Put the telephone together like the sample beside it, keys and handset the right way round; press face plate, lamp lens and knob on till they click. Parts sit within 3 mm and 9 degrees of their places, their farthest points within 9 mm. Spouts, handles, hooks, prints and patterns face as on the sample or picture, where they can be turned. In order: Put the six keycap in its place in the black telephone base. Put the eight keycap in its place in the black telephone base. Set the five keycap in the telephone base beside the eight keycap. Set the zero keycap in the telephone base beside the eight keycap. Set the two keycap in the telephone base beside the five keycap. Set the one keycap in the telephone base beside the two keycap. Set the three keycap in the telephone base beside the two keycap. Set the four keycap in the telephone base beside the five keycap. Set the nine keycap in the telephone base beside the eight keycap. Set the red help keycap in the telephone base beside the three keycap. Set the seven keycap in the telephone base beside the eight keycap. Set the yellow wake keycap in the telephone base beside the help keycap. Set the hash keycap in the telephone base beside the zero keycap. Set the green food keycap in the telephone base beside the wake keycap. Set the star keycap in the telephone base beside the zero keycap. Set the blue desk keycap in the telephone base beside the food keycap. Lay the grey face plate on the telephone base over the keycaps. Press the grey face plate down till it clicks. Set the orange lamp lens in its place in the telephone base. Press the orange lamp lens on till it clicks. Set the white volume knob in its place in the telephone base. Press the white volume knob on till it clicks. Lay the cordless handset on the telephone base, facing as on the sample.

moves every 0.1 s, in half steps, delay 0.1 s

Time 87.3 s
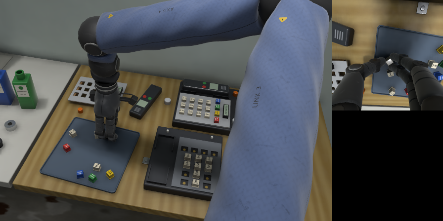C546 R468696420500600500483500401008t500483677i515515678m485513678e556563376

R527442481503492500500e528456471
R552444467504482499500
R576460454506472500500
R594480444507466499500
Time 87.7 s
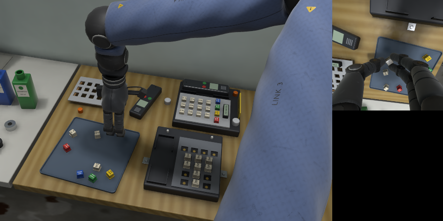C546 R476686415501600503493503400008t500483677i515515678m485513678e562555370

R601494440507464499500e604484434
R600498438507464501500e605490427
R600498438507464501500e611496419
R603498438507464501500e614504410
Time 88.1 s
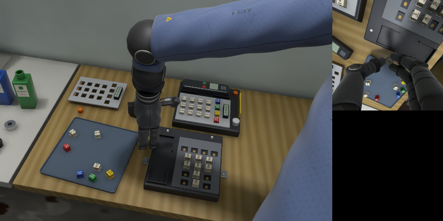C546 R499685403498600509520510402008t500483677i515515678m485513678e585551355

R601498437507464501500e612512400
R600496438507466501500e612518392
R599496440507466501500e611528385
R593498446506466503500e604532380
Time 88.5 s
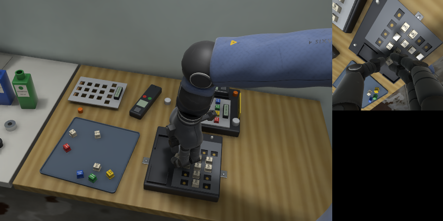C546 R521685389493599515545516412008t500483677i515515678m485513678e609552333

R587500448506470503500e594538379
R565504460504476501500e574548405
R539508474501484501500e555562439
R518512490500492500500e531548471
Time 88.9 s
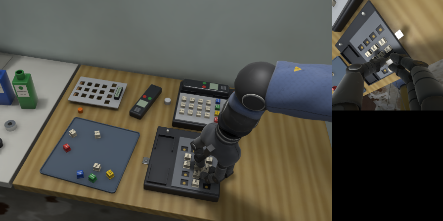C546 R538686380487598517562521424008t500484677i515515678m485513678e629560309

R506512497
hold
hold
hold
